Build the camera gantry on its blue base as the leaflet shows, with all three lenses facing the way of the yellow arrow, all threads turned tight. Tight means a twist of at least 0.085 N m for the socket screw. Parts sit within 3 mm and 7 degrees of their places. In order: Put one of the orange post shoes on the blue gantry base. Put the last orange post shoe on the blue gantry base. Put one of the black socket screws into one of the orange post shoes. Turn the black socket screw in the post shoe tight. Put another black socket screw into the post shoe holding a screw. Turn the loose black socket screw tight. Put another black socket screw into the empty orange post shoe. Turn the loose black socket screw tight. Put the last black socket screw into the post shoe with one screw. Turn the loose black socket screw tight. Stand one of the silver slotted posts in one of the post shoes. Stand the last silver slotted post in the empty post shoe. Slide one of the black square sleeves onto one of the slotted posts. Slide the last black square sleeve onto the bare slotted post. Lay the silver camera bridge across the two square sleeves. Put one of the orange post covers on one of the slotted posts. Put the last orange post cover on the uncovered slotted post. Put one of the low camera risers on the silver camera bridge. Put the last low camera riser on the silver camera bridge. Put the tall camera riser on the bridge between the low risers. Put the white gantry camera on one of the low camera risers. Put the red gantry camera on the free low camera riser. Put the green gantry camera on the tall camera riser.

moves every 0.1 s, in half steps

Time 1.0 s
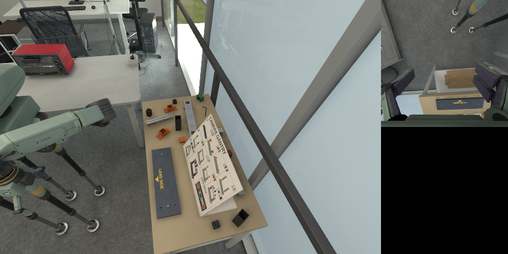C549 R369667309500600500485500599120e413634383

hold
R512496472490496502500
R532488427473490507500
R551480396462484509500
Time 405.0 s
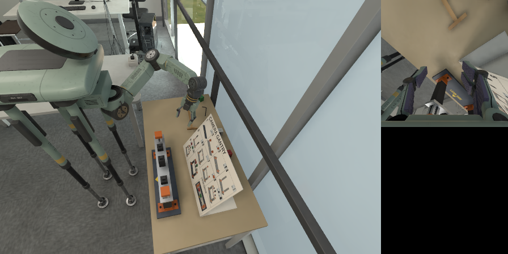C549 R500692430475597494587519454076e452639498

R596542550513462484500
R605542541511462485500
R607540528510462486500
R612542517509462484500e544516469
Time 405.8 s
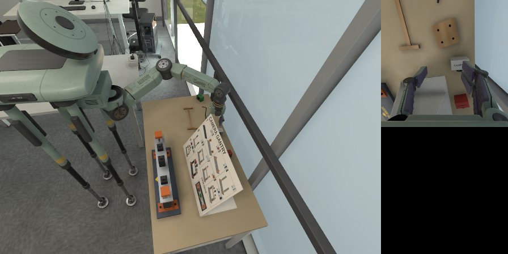C549 R546710440496600499600504508076e468646486

R577548488504480488500
R548538488501488492500
R521520492
hold
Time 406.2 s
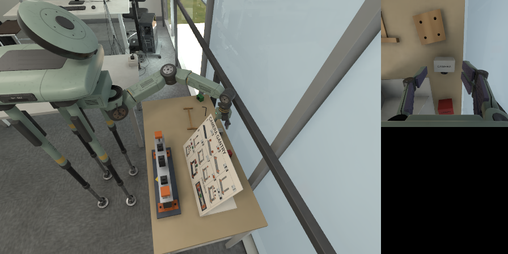C549 R555716439500600500599500516076e474651480

hold
hold
R502500499
R502510499
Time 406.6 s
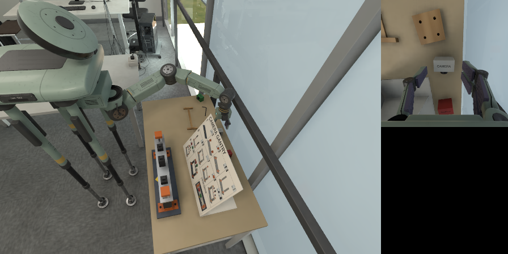C549 R555716439500600500599500515076e474651480

R499528498
R498540497
R499540498
R500528500500502500469
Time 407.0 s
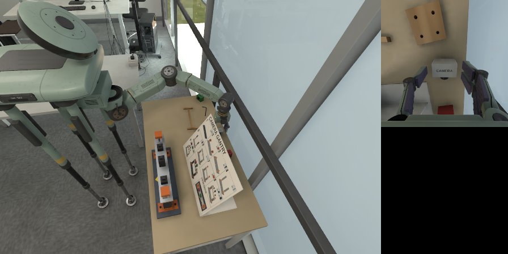C549 R555724438500600500599500515076e475654481

hold
R500502500
hold
hold
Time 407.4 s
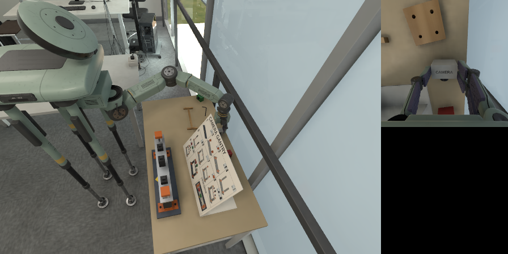C549 R555725438500600500599500515054e475655481

hold
hold
hold
hold
